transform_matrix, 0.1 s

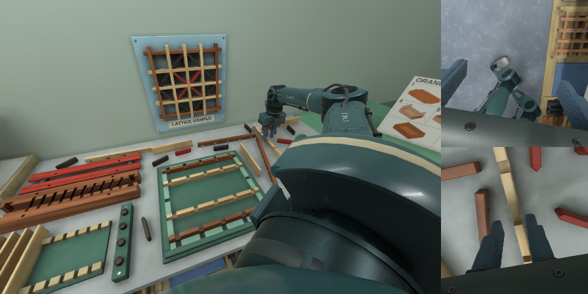R 331 -715 46, 1 0 -100, -53 -85 0, 28. L 309 387 147, 0 0 -100, 72 -69 0, 110. Base. Head -50 38. Camera 85 -66 492, 51 -60 -62, -77 -64 0
right matrix: 0.850 -0.526 0.006 0.331 -0.526 -0.850 -0.003 -0.715 0.007 0.000 -1.000 0.046; gripper: 0.028
left matrix: 0.690 0.724 0.003 0.309 0.724 -0.690 0.003 0.387 0.004 0.000 -1.000 0.147; gripper: 0.110
base: 0.000 0.000 0.000
head: -0.873 0.663

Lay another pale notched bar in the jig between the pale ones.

right matrix: 0.851 -0.525 0.005 0.330 -0.525 -0.851 -0.003 -0.716 0.006 0.000 -1.000 0.041
left matrix: 0.690 0.724 0.003 0.308 0.724 -0.690 0.003 0.387 0.004 0.000 -1.000 0.147
